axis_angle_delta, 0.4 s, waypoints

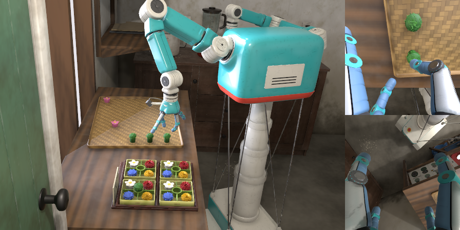R 353 21 280, 0 0 -100, 0 100 0, 126, tips 0 -73 123, 72 0 123, 0 72 123, -72 0 123. L -82 511 92, 0 1 -100, 89 45 1, 38, tips 0 25 123, 94 0 110, 0 -26 123, -96 0 108. Base. Camera -1352 978 792, 84 -32 -43, -33 -94 5

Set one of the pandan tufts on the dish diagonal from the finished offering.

right position: 0.0 0.0 0.0
left position: 2.6 -0.1 0.0; rotation: -0.80 -0.59 -0.02 0.8; gripper: 3.7; thumb: 0.0 0.0 0.0; index: 0.3 0.0 -0.3; middle: 0.0 0.0 0.0; ring: 0.0 0.0 0.0
base: 0.0 0.0 0.0
